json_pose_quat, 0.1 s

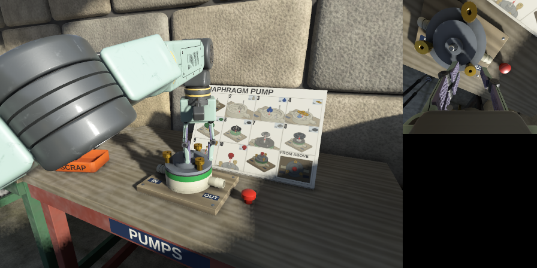R 796 -163 128, 0 -1 -100, 52 -85 1, 46. Base. Camera 322 -442 372, 82 47 -33, 49 -87 -1
{"arm": {"position": [0.796, -0.163, 0.128], "rotation": [0.003, 0.963, 0.270, 0.001], "gripper": 0.046}, "base": [0.000, 0.000, 0.000]}

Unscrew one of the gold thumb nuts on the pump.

{"arm": {"position": [0.796, -0.164, 0.122], "rotation": [0.002, 0.963, 0.271, 0.002]}}
